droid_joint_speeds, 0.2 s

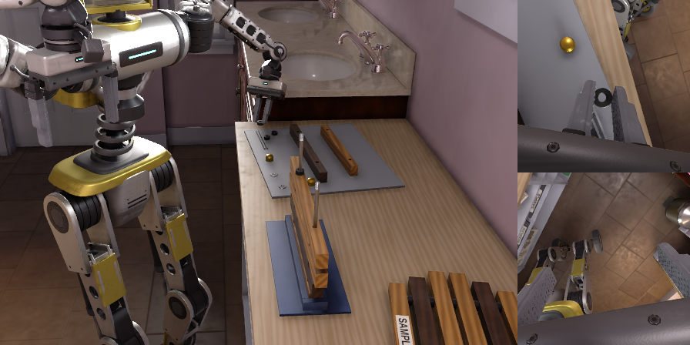R joints -7 124 29 110 -51 95 -147, 336 -322 437, 0 0 -100, 0 -100 0, 110. L joints 79 135 -121 94 -56 70 -134, 24 518 106, 12 -48 -87, -97 -26 1, 19. Torso joints 464. Base. Camera 1054 -799 778, -55 70 -46, 78 62 1

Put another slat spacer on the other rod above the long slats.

[-0.01, 0.00, 0.00, 0.01, -0.01, -0.01, 0.00, 0.00, -0.09, -0.14, 0.34, 0.63, -0.13, -0.19, 0.80, 0.88, 0.004, 0.000, 0.000, 0.00]
